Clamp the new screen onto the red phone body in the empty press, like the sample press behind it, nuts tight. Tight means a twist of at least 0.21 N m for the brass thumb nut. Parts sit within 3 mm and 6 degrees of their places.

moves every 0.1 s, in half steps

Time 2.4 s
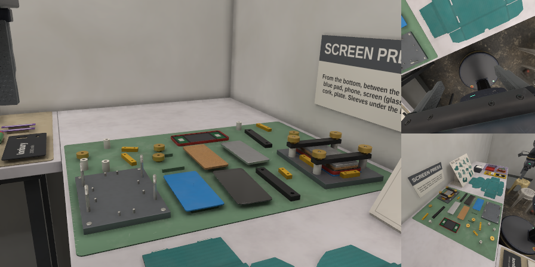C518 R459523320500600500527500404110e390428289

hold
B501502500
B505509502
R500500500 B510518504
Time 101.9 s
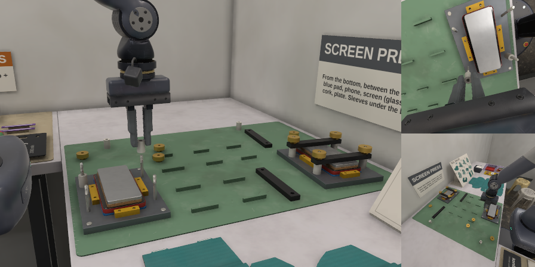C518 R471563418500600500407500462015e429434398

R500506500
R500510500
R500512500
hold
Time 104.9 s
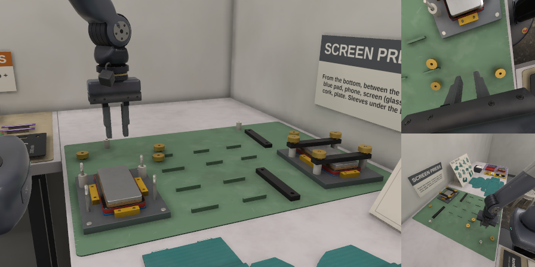C518 R451569451500600499407500462026e424438417

R442504588
R456514571
R472522543
R489516521
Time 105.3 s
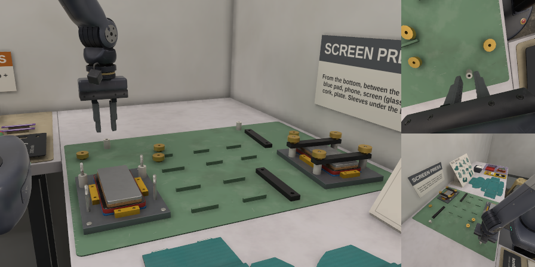C518 R441572466500600499407500462026e421441427

R498504504
hold
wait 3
R500498497
hold
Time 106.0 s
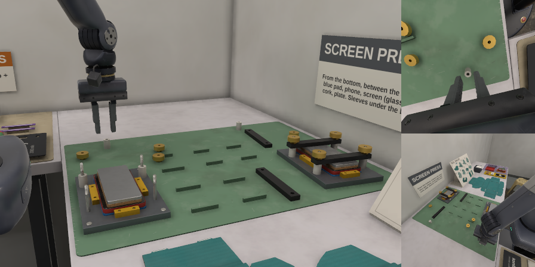C518 R441572467500600500407500462026e421442427

hold
hold
R502514499
R502530499
R500534500
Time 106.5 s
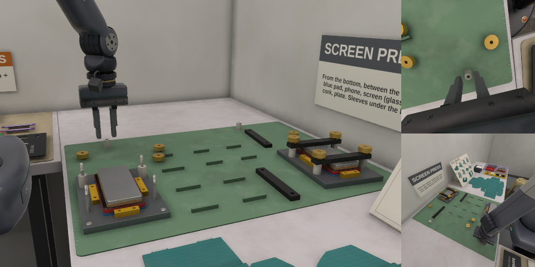C518 R441577467500600499407500462026e422444430

R500528500
R502514499
R500504497
hold
hold
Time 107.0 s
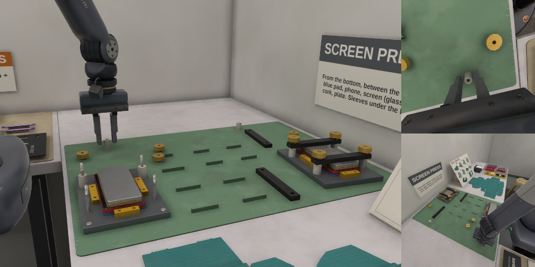C518 R441580467500600500407500462026e423446432

R502498499502500499486
hold
hold
hold
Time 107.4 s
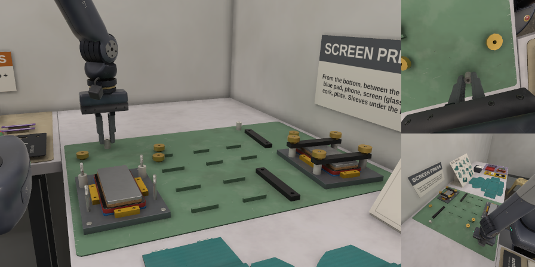C518 R441580467501600500407501462015e423446432

hold
R499498498500500500496
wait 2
R500500497
R502496496
R507476486
R513456473
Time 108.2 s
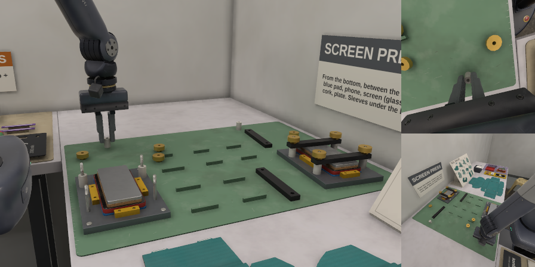C518 R442578466501600500407501462015e423444430

R523454453
R533460437
R545466418
R553472403
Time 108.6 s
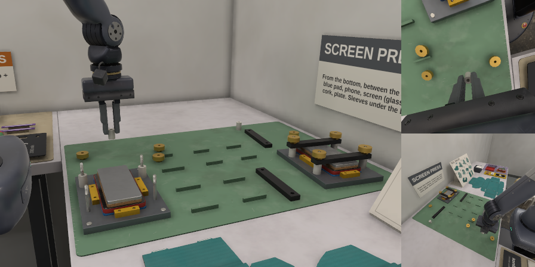C518 R449569453500600500407500462015e423438417

R558476393
R560480392
R560484392
R560484389
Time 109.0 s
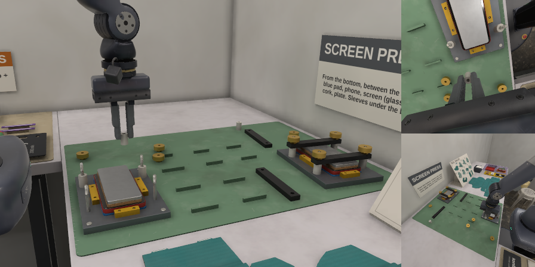C518 R461564430500600501407500462015e425434403

R560484389
R560484389
R558488393
R555492402
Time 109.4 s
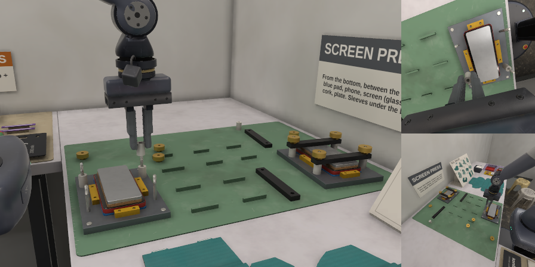C518 R474561406500600501407501462015e428433392

R544504422
R529516448
R516512473
hold
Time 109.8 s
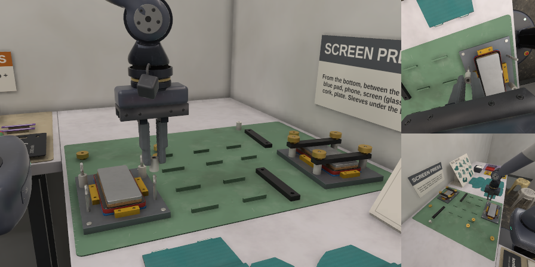C518 R481563394500600501407500462015e433434388

hold
R500500500
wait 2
R498500501
hold
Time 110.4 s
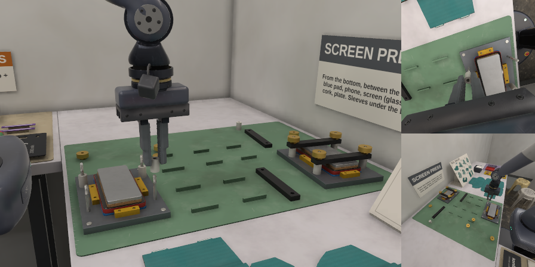C518 R481563394500600500407501462015e433434388

hold
R500500500
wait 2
R498502501
R498508501
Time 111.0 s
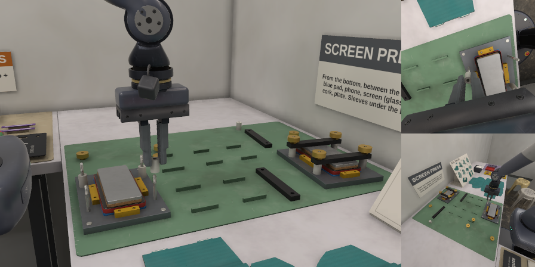C518 R481563395500600500407501462015e433435388

R498512501
R500512500
hold
R499502498
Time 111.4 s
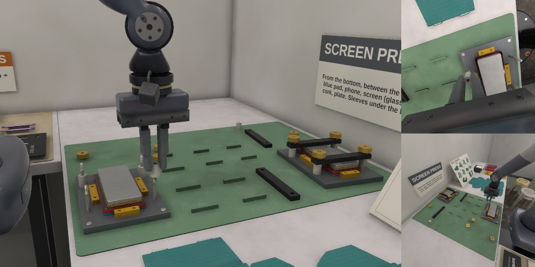C518 R481565395500600500407500462015e435435388

hold
hold
R500518500
R500538500
R500546500
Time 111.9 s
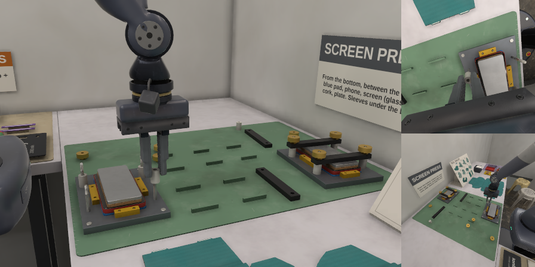C518 R481570395500600500407500462015e439437389

R500542500
R500528500
R500516500
R500508500
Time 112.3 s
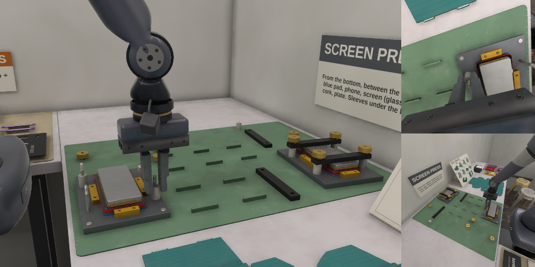C518 R481576395500600500407500462015e446441390

hold
hold
R500500500500500500510
R500500500500500500506
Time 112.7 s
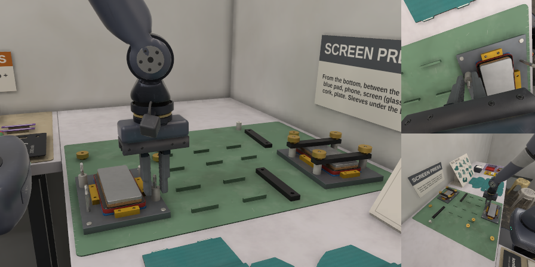C518 R481577395500600500407500462023e446441390

hold
R499498498
hold
hold
hold
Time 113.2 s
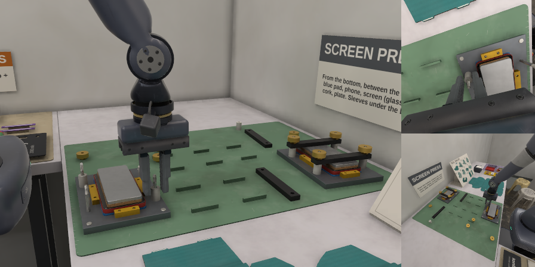C518 R481577395500600500407500462021e446441390

R499472498
R501446502500498500500
R505442514500494500500
R513452533497486500505
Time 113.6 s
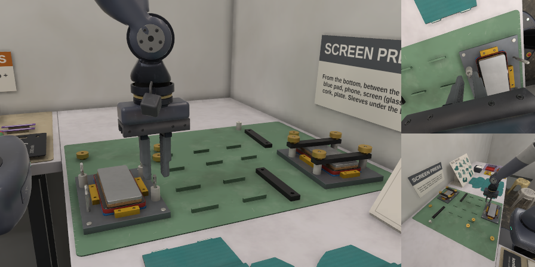C518 R481568396500600500408500460021e438437390

R526470563496474498500
R537490588496464498500
R544500602495460497500
R547504608496458495500
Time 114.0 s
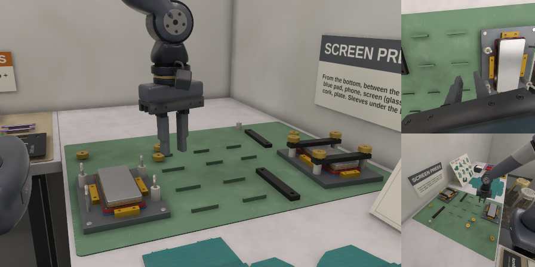C518 R489564414502600496421500439026e439438398

R548504610496456495500
R547504608496456495500
R547504608498458494500
R545504607498458494500
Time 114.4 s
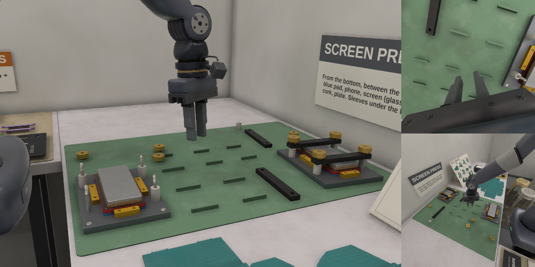C518 R500565438507600494445499416026e445446411

R547504608499456493500
R547504608499458493500
R545502607499458493500
R547502608499456493500
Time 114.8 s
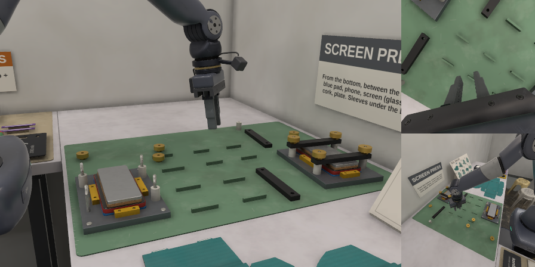C518 R510567463514599496475499403026e450455424

R547502608501456492500
R545502607502458493500
R546502611502458493500
R547504608502458493500
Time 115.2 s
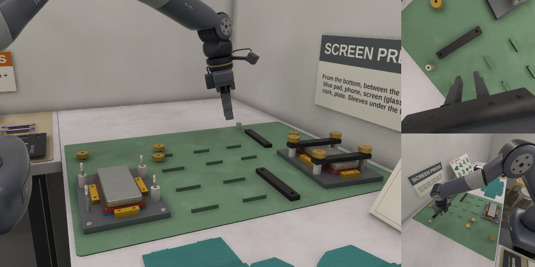C518 R521567488519598501509500400026e455470436

R544502605502458493500
R540504595503462492500
R529514570503472495500
R516524537503486497500
